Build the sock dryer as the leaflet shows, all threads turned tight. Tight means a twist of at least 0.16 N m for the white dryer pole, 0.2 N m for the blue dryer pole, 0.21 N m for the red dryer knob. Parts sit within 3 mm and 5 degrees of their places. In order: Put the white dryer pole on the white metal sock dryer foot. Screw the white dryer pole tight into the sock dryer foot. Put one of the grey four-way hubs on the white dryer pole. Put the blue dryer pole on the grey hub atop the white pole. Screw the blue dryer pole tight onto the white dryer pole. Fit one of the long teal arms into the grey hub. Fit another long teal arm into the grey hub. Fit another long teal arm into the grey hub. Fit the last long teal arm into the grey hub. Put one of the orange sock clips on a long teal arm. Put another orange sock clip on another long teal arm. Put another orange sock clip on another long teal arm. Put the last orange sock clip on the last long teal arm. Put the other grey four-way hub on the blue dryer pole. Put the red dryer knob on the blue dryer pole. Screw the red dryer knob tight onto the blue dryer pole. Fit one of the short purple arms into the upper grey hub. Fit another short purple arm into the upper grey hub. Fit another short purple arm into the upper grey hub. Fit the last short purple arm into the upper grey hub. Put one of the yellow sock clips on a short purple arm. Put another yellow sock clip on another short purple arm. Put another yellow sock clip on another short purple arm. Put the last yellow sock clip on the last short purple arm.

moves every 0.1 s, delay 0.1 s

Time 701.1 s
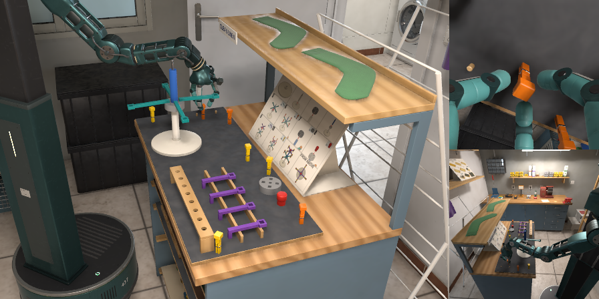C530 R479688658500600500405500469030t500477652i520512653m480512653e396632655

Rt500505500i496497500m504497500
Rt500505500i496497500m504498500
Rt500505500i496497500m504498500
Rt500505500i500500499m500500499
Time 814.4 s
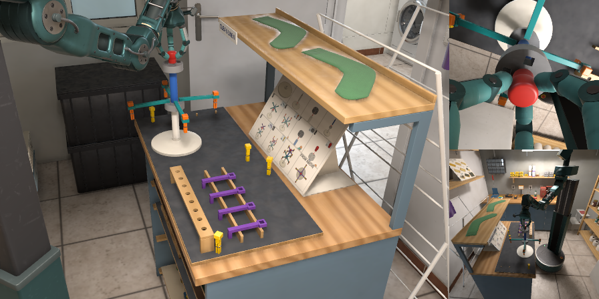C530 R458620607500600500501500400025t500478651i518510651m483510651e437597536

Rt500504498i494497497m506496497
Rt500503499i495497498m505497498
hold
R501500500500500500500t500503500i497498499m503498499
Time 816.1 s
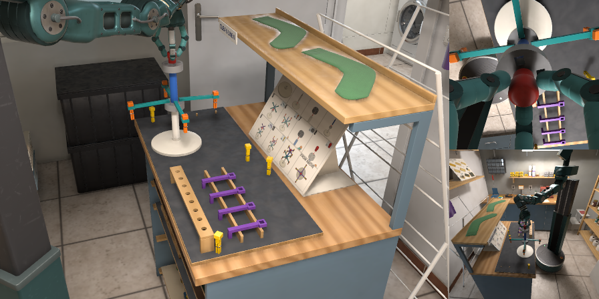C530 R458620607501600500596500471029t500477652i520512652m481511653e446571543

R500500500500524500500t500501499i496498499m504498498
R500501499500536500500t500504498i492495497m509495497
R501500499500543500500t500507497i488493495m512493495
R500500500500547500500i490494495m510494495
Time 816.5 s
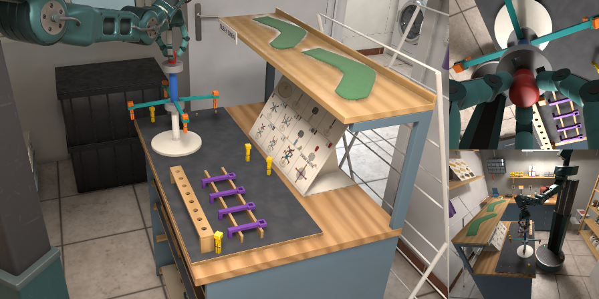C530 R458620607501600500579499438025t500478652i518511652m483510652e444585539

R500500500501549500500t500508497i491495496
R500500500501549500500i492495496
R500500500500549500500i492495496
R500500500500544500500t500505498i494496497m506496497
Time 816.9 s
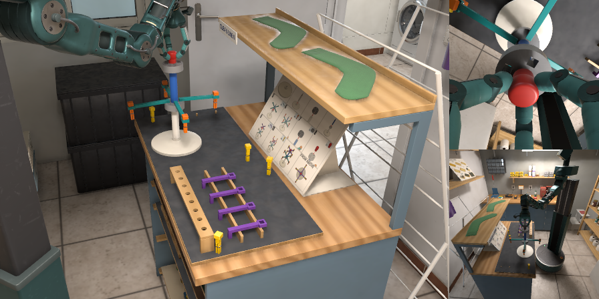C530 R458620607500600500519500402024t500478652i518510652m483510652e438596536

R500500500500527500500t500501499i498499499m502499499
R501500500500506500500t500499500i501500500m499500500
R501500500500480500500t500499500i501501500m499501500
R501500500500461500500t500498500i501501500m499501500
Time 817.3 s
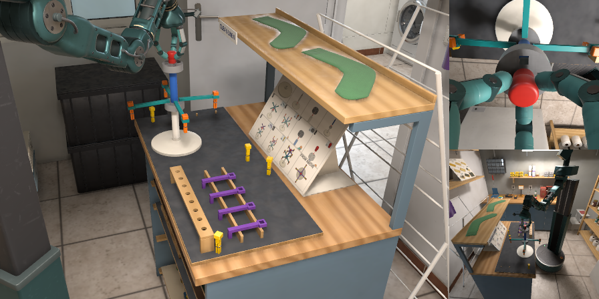C530 R458620607500600500492500400027t500477652i519511652m482511652e437596536

R501500500500453500500
R500500500500452500500
R500500500500451500500t500501500
R500500500500452500500t500501500
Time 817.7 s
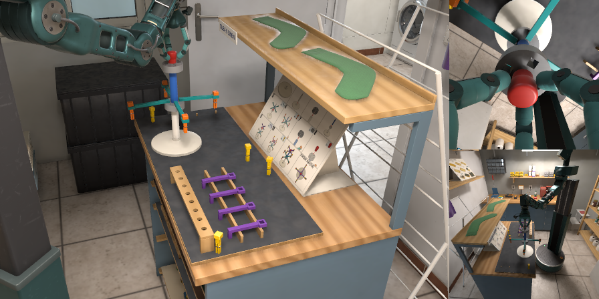C530 R458620607501600500556500417030t500475652i520511652m481511652e443588538

R500499500500457500500i501501500m498501500
R500499500500461500500
R500500500500470500500t500504500i497498500m502499500
R500500500500484501500t500502500i496498499m505497499
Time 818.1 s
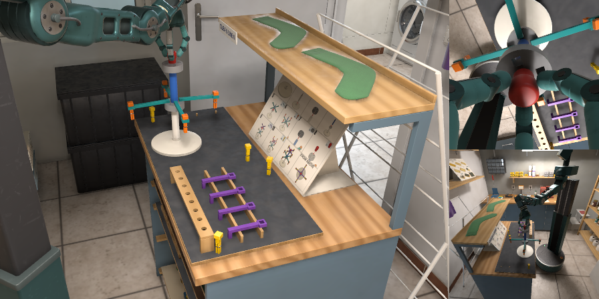C530 R458620607501600500593499465031t500476652i520512652m480512652e446573542

R500500500500504500500i499500500m501499500
R500500500500523500500t500501499i499499499m501500499
R500500499500536500500t500505498i495497498m504497498
R500500499500543500500t500507498i492495497m507496497
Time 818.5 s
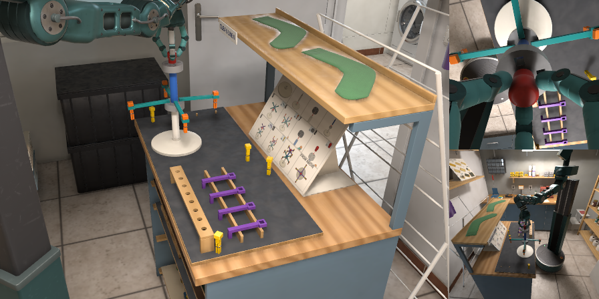C530 R458620607500600500588500452027t500478652i519511652m481511652e445581540

R500501500500546500500t500506498i493496497
R500500500500548500500t500506498i493496497
R500500499500549500500t500507497i492495496m507496497
R500501500500549500500t500508497i491495496m508495496
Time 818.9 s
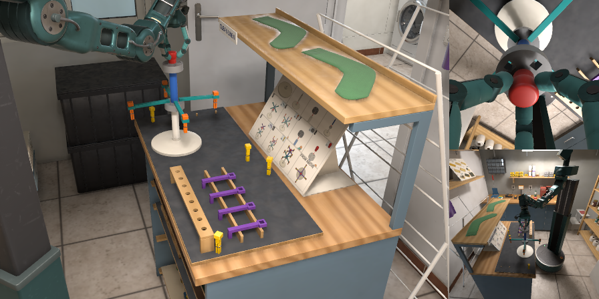C530 R458620607500600500547500411025t500479652i518510652m482510652e442591537

R500500500500545500500t500506498i493496497m507496497
R500500500500529500500t500502499i498499499m502499499
R500500500500509500500t500499500i501500500m499500500
R500500499500483500500t500498500i501501500m499501500
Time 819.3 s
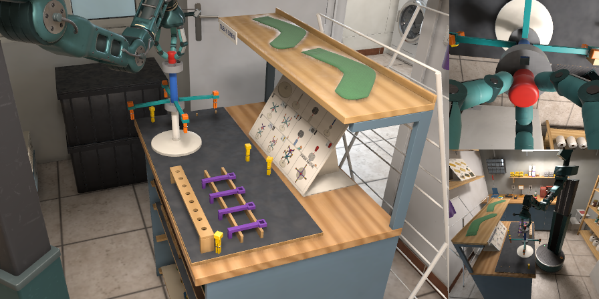C530 R458620607500600500487500401026t500478652i518511652m482510652e436597537

R501501499500462499500t500498500i501501500m499501500
R501501500500453499500
R500500500500452500500
R500499500500452501500
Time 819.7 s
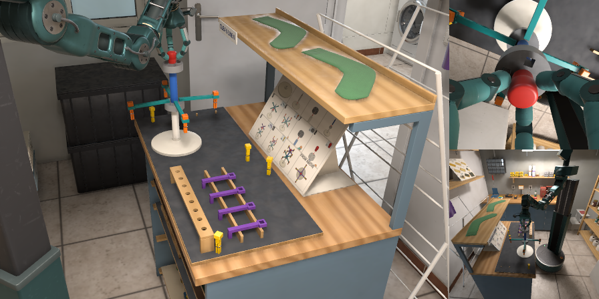C530 R458620607501600500539500408029t500476652i520511652m481511652e441592537

R500499500500452501500
R500499500500456500500
R500500501500460500500i501500500m499501500
R500500501500469500500t500504500i497498500m502499500
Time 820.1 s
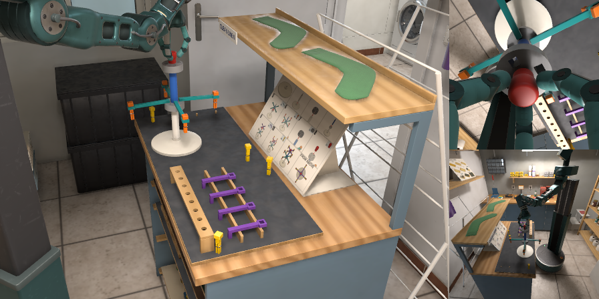C530 R458620607501600500588499452030t500476652i520511652m481511652e446577541

R500499500500483500500t500503499i497498499m503499499
R500500499500502500500t500506498i493496497m507496497
R500500499500521500500t500508496i490494495m510494495
R500500500500534500500t500507497
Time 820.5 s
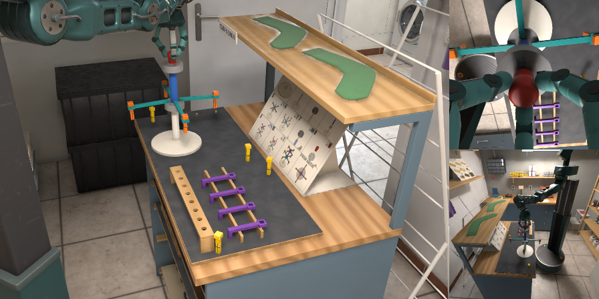C530 R458620607501600500595500469026t500478652i518511652m482511651e446572542

R500500500500542500500m509495496
R500500499501547500500
R500500499501548500500
R500500500500549500500
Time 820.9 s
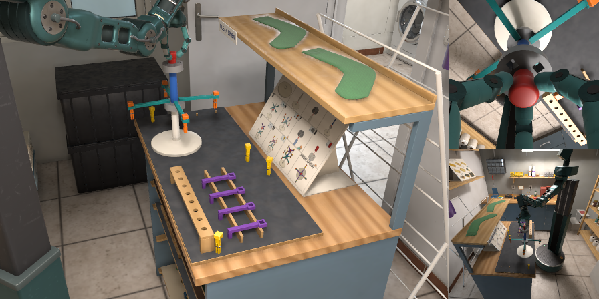C530 R458620607501600500555500417025t500479651i518510651m483510651e442592537

R500500500500549500500
R500499500500546500500
R500499500500530500500
R500499500500512500500
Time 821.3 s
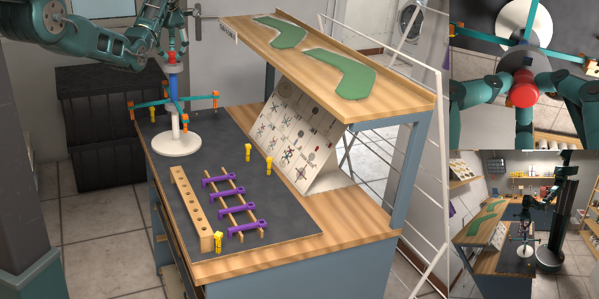C530 R458620607500600500498500400025t500479652i518510651m482510651e437596536

hold
hold
hold
hold
hold
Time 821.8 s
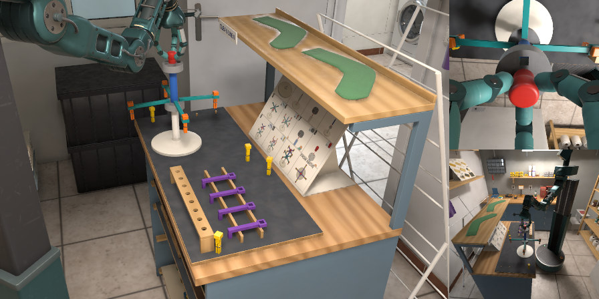C530 R458620607500600500487500401025t500479651i518510651m482510651e436597536

R500499499
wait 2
R500499499500501500500t500505498i493496497m507496497
R500499499500498500500t500502499i497498499m503498499
R500499499500481500500t500499500i501500500m499500500
R501499499500463500500t500499500
R501499500500454500500
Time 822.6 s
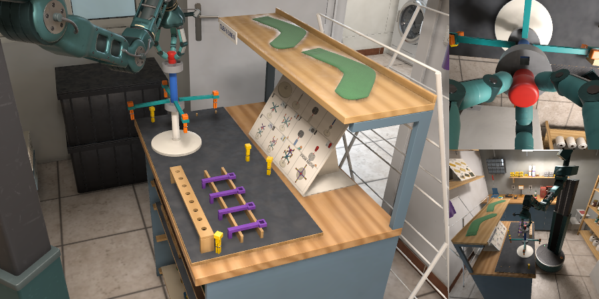C530 R458620607500600500505500400027t500477652i519511652m482511651e438595536

R500500500500452500500
R500500500500451501500
R500500500500452501500
R500499500500457500500
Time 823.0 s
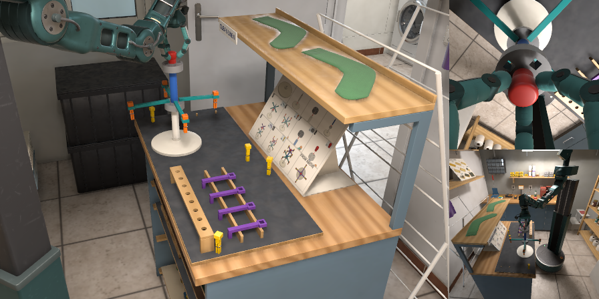C530 R458620607500600500569500427028t500477652i519511652m481511651e444585539

R500500500500462500500
R500500500500469500500t500499501i502501501m501499502
R500499500500482501500t500502500i498499500m501499500
R500500500500499500500t500505498i493496497m506497497
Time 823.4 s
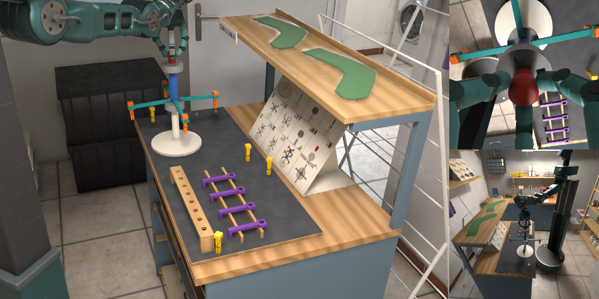C530 R458620607500600500594500467028t500476652i519511652m481511652e446573542

R500500500500519500500t500507497i491495496m507496496
R500501500500532500500
R500500500501540500500
R500500499501545500500
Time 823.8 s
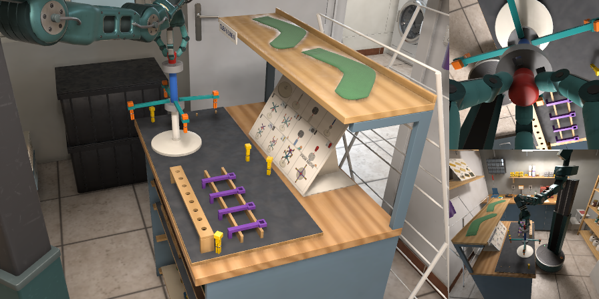C530 R458620607500600500582500443025t500478651i518510651m483510651e445584539

R499500499500548500500m507496497
R500500500500549500500t500506498i492495497
R500500500500549500500t500507497i491495496m508495496
R500500500500548500500t500507498m507496497
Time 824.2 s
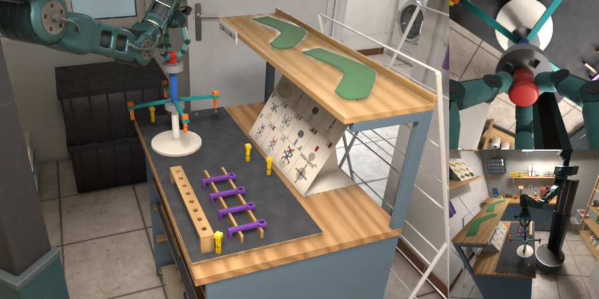C530 R458620607500600500526500404025t500478652i518510651m483510651e439595536

R500500500500535500500t500503499i496498499m503498499
Rt500499500i501500500m499500500
R501500500500490499500i501501500
R501500499499468500500
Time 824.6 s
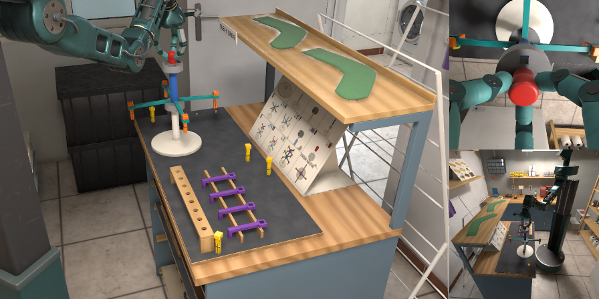C530 R458620607500600500488500401027t500477652i519511652m482510652e436597536

R501500499499455500500
R500500500500451500500
R500500500500451500500
R500500500500452501500
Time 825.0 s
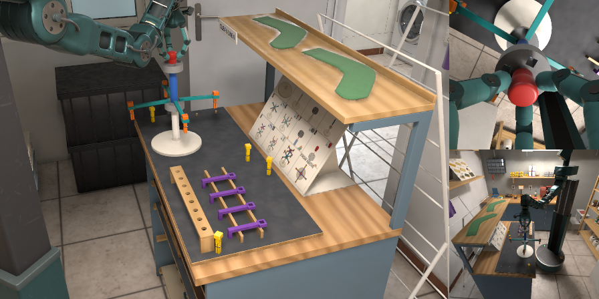C530 R458620607501600500550499414028t500476652i519511652m482511651e442590538

R500499500500455501500
R500499500500460501500
R500500501501465500500t500499500i501501500m500500501
R500500500501478500500t500501500i498499500m501500500
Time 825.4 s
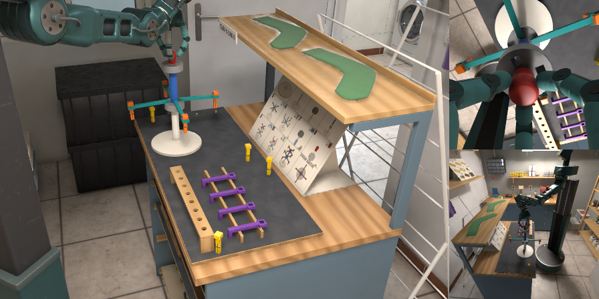C530 R458620607500600500591500459028t500477652i520511652m482511651e446574542

R500500500500494500500t500504499i494497498m505497498
R500500500500514500500t500508497i490494495m509495495
R500500500500529500500t500504498i494496497m506497497
R500500499500538500500m505497498
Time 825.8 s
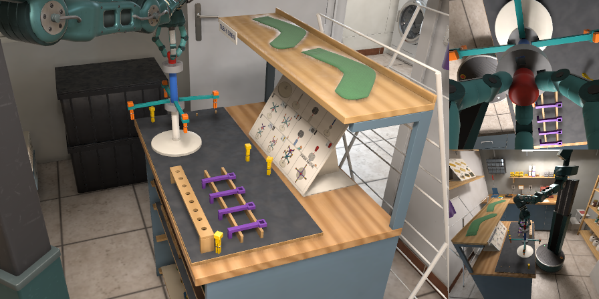C530 R458620607500600500593500464025t500478652i518510651m483510651e446574542

R500500499500544500500
R499500500500547500500t500504499
R499500500500548500500
R500500500500549500500t500505498i493496497m506496497
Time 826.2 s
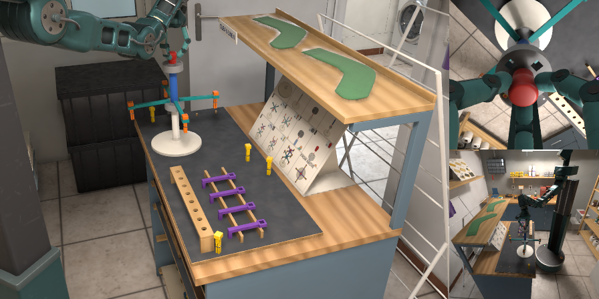C530 R458620607500600500548500412025t500478651i518510651m483510651e441592537

R500500500500549500500t500506498i492495497m508495497
R500500500500540500500t500503499i496498498m504497498
R500500500500522500500t500501500i499500500m501500500
R500500500500498499500t500499500i501501500m499501500
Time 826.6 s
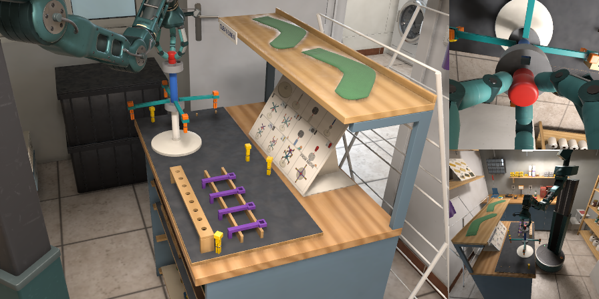C530 R458620607500600500492500400025t500478651i518510651m483510651e437597536

R500500499500473499500
R501500499500458500500
R501500500500452501500
R501500500500451500500
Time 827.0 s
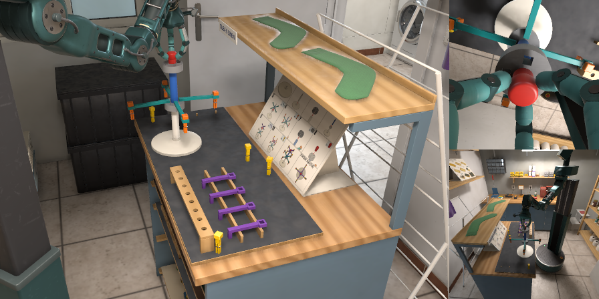C530 R458620607501600500528500404028t500476652i519511652m482511652e441593537

R500500500500451500500
R500500500500454500500
R500499501500459501500
R500499500500463500500t500499501i502501501m499501501
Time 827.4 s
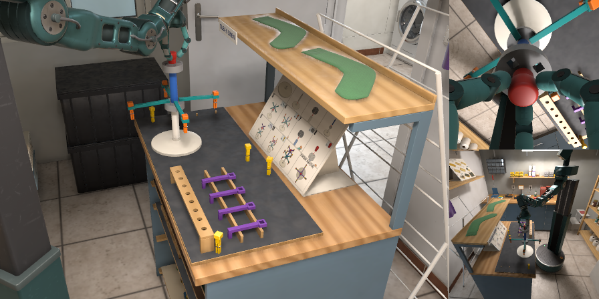C530 R458620607500600500583500444028t500476652i519511652m482511651e445580541

R500499500500474500500i500500501m500500501
R500500500500488500500t500503499i495497498m504498498
R500500500500507500500t500508497i490494496m509495496
R500500500500525500500t500509496i489494495m511494495
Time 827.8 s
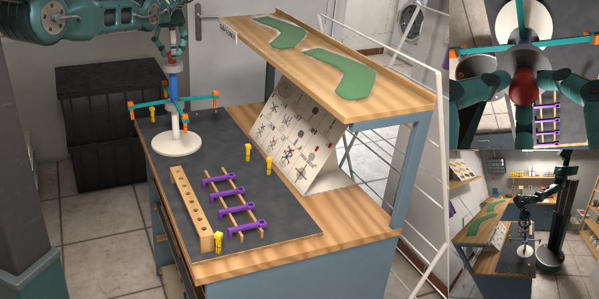C530 R458620607500600500596500472028t500476652i519511652m482511652e446571543

R500500500500536500500
R500500499500543500500t500507498m509495496
R499500499500547500500
R499500500500548500500
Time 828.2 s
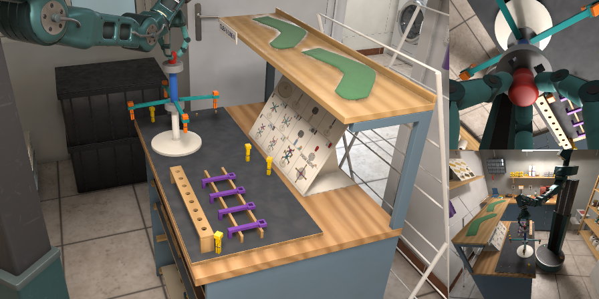C530 R458620607500600500567500425024t500478652i518510651m483510651e443589538

R500500500500548500500
R500500500500549500500
R500500500500544500500
R500500500501527499500
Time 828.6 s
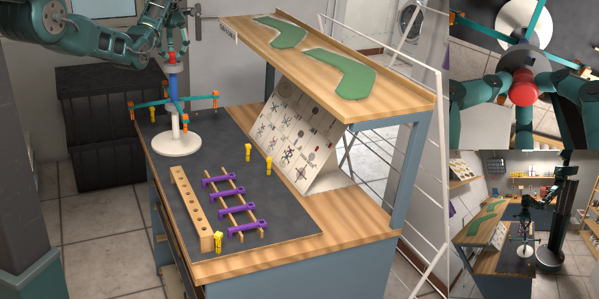C530 R458620607500600500502500400024t500478652i518510651m483510651e437596536

hold
hold
R501500500499500500500
hold
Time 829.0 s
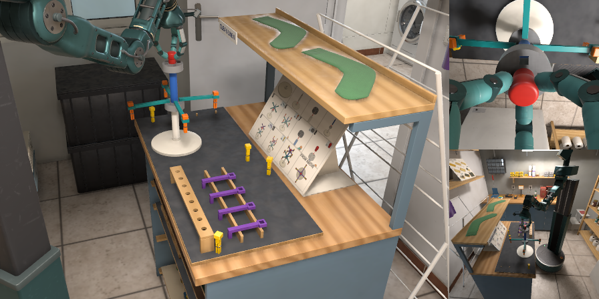C530 R458620607500600501487501401024t500478652i518510651m483510651e436597536

Rt500505498i493496497m507496497
Rt500501499i498499499m502499499
R501500499500496500500t500499500i501500500m499500500
R501500499500479500500t500499500i501501500m499501500
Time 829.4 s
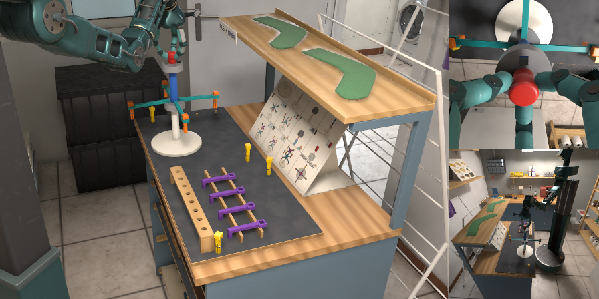C530 R458620607501600500487500401026t500478652i518511652m483510651e436597536

R500500500500462500500t500499500
R501500500500453500500
R500500500500452500500
R500500500500452500500
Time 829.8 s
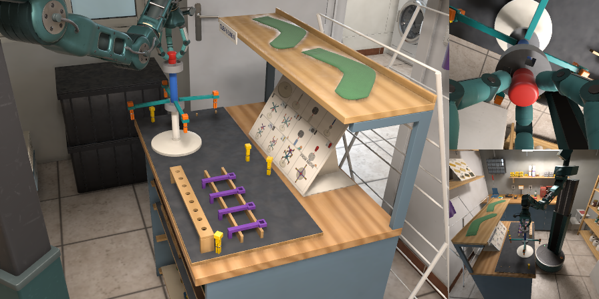C530 R458620607501600500541500409028t500476652i519511652m481511652e442592537

R500500500500452500500
R500499500500454500500
R500499501500458500500i500500501m500500501
R500499500500471500500t500504501m501499501
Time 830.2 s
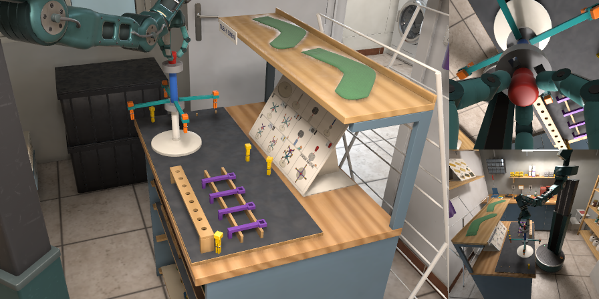C530 R458620607501600500585499448029t500476652i519511652m481511651e445581540

Ri501501501
R500501500500510500500t500501499i497499499m502499499
R500501500500529500500t500503498i492496497m506497497
R500501500500540500500t500506496i489493495m510494495
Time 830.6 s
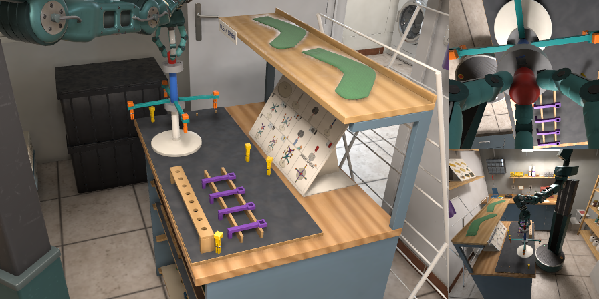C530 R458620607501600501594499466027t500478653i520512653m482510653e446575542

R500500500500545500500t500508497m510494495
R500500500500547501500t500505498i494496497m506496497
R500500500501548501500i493496497
R500500499500549500500t500505498m507496497
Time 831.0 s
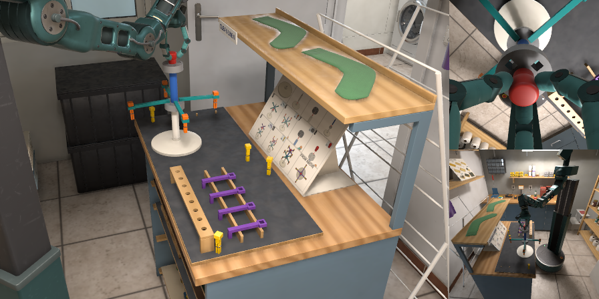C530 R458620607500600500548500412025t500478652i518510652m483510652e441593537

R500500499500549500500t500506497i492495496m508495496
R500500500500540500500t500504499i495497498m505497498
R500500500500522500500t500501500i499500500m501500500
R501500500500498500500t500499500i501500500m499501500
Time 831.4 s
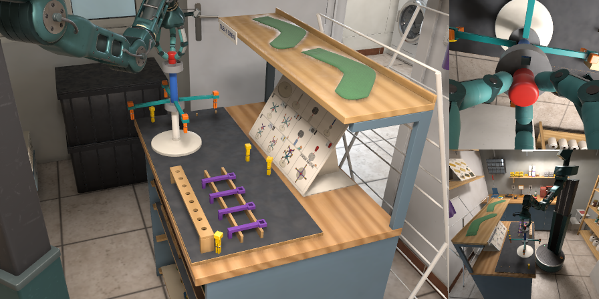C530 R458620607500600500488500401025t500478652i518511652m483510652e436597536

R501500499500473499500t500498500i501501500m498501500
R501500499500457499500
R500500500500452500500
R500500500499452500500
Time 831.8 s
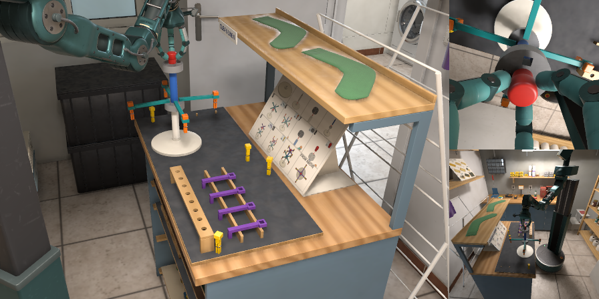C530 R458620607501600500529500404029t500476652i519511652m481511652e441593537

R500500500500452500500
R500499500500453500500
R500499500500455500500
R500499500500460500500t500503500i497499500m502499500
